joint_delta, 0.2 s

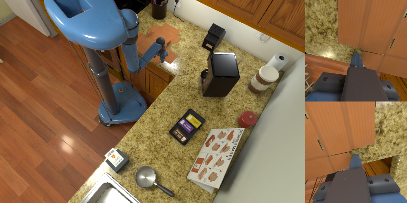R joints -11 -4 108 -10 -103 -7, 410 -191 23, 4 -17 -99, 27 -95 17, 0. L joints -17 -15 118 -9 -108 27, 319 175 24, -4 17 -99, 21 -96 -17, 0. Torso joints 816. Base. Camera -372 -1003 1458, 29 34 -90, 79 -61 2

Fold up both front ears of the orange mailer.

R494495487500516509501 L492499483503516511501 B500500500
